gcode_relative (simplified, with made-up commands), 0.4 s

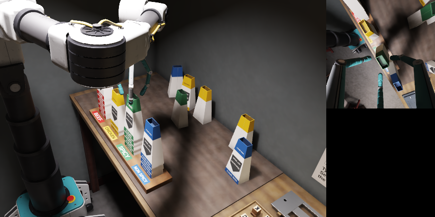R 337 -295 1084, -4 2 -100, 50 -87 -4, 66, tips 0 -39 199, 35 20 199, -34 19 199. Base. Camera -37 -1039 1616, 46 67 -58, 84 -55 3

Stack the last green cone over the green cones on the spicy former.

G91 G1 X45.8 Y11.9 Z14.1 A0.1 B-0.2 C-1.0 S68.3
